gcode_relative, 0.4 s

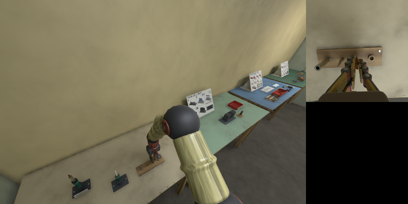R 502 70 63, -1 0 -100, 29 -96 0, 7. Base. Camera 65 173 933, 80 -18 -58, -22 -98 0

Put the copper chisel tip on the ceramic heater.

G91 G1 X-9.2 Y31.0 Z79.9 A0.1 B-0.1 C2.8 S0.0
